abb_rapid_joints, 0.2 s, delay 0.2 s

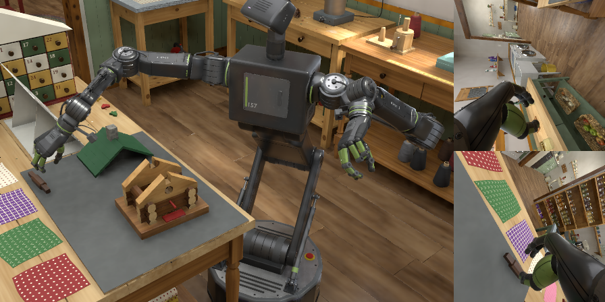R joints 108 68 -120 75 61 -55 29, 545 -592 119, -11 -38 -92, 96 -27 -1, 38, tips 15 20 124, 24 73 125, 7 74 125, -10 40 66, -21 39 60. L joints 59 73 -23 128 58 -93 -9, 444 394 310, 35 61 -71, -86 50 0, 35, tips 15 -22 124, 24 -72 126, 6 -72 125, -10 -40 66, -21 -39 59. Torso joints 368. Base. Camera 1560 492 1049, -77 -34 -54, -40 92 0
T_ROB_R: MoveAbsJ [107.9,67.7,-120.0,75.3,61.2,-54.6,28.8], vmax, fine, tool0;
T_ROB_R: g_MoveTo 38.2;
T_ROB_R: Set_thumb [15.0,20.3,124.1];
T_ROB_R: Set_index [23.7,73.4,125.4];
T_ROB_R: Set_middle [6.6,73.7,125.4];
T_ROB_R: Set_ring [-9.8,40.2,65.9];
T_ROB_R: Set_little [-21.3,39.3,59.5];
T_ROB_L: MoveAbsJ [59.0,73.3,-23.1,127.5,57.6,-93.3,-9.0], vmax, fine, tool0;
T_ROB_L: g_MoveTo 35.1;
T_ROB_L: Set_thumb [14.8,-21.9,124.2];
T_ROB_L: Set_index [23.5,-71.6,125.5];
T_ROB_L: Set_middle [6.4,-72.4,125.0];
T_ROB_L: Set_ring [-10.0,-40.2,66.1];
T_ROB_L: Set_little [-21.0,-39.2,59.4];
Set_torso [367.8];
Set_base [0.0,0.0,0.0];

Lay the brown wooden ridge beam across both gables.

T_ROB_R: MoveAbsJ [101.3,65.0,-119.0,62.7,63.9,-49.9,29.2], vmax, fine, tool0;
T_ROB_R: g_MoveTo 38.0;
T_ROB_R: Set_thumb [15.1,19.9,124.2];
T_ROB_R: Set_index [23.7,73.2,125.4];
T_ROB_R: Set_middle [6.6,73.6,125.4];
T_ROB_R: Set_ring [-9.9,40.2,65.8];
T_ROB_R: Set_little [-21.2,38.8,58.9];
T_ROB_L: g_MoveTo 34.9;
T_ROB_L: Set_thumb [15.0,-21.5,124.3];
T_ROB_L: Set_middle [6.9,-73.0,125.1];
T_ROB_L: Set_ring [-10.0,-40.2,66.2];
T_ROB_L: Set_little [-20.6,-39.0,59.6];
